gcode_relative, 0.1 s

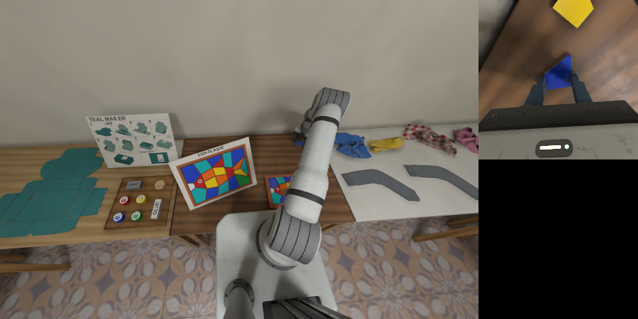R 641 -299 17, 0 0 -100, -68 -73 0, 42. Base. Camera -5 145 820, 56 -4 -83, -8 -100 0

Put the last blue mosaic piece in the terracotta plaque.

G91 G1 X0.2 Y0.0 Z8.6 A0.0 B0.0 C0.0 S38.3
